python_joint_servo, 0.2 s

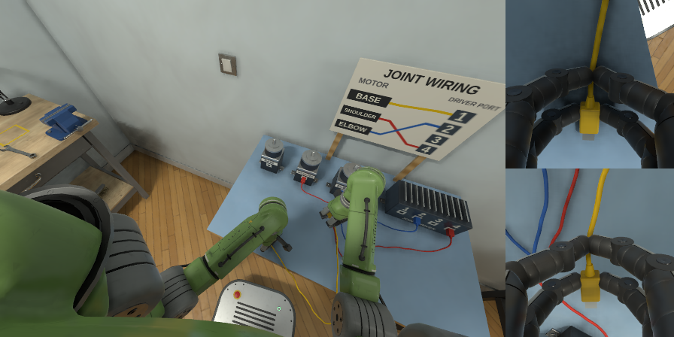R joints -1 -31 73 69 58 -144 -65, 433 -191 95, 0 1 -100, -54 84 1, 0, tips 18 -5 143, 18 5 143, -18 13 145, -18 -14 145. L joints -36 -42 67 74 42 -122 46, 322 21 13, 0 0 -100, -84 54 0, 0, tips 19 9 144, 18 -5 143, -18 -13 145, -18 14 145. Torso joints 781. Base. Camera 103 19 768, 57 16 -81, 26 -96 0
right.servo_j([-0.010, -0.538, 1.275, 1.197, 1.008, -2.511, -1.138])
right.gripper.move(0.000)
right.move_thumb(0.018, -0.005, 0.143)
right.move_index(0.018, 0.005, 0.143)
right.move_middle(-0.018, 0.013, 0.145)
right.move_ring(-0.018, -0.014, 0.145)
left.servo_j([-0.629, -0.731, 1.163, 1.292, 0.739, -2.136, 0.795])
left.gripper.move(0.000)
left.move_thumb(0.019, 0.009, 0.144)
left.move_index(0.018, -0.005, 0.143)
left.move_middle(-0.018, -0.013, 0.145)
left.move_ring(-0.018, 0.014, 0.145)
torso.move(0.781)
base.move(0.000, 0.000, 0.000)

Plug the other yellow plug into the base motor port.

right.move_thumb(0.018, 0.015, 0.130)
right.move_index(0.018, -0.025, 0.123)
right.move_middle(-0.018, -0.024, 0.122)
right.move_ring(-0.018, 0.025, 0.122)
left.servo_j([-0.628, -0.731, 1.162, 1.292, 0.739, -2.135, 0.794])
left.move_thumb(0.018, -0.007, 0.136)
left.move_index(0.018, 0.018, 0.130)
left.move_middle(-0.018, 0.017, 0.129)
left.move_ring(-0.018, -0.016, 0.129)
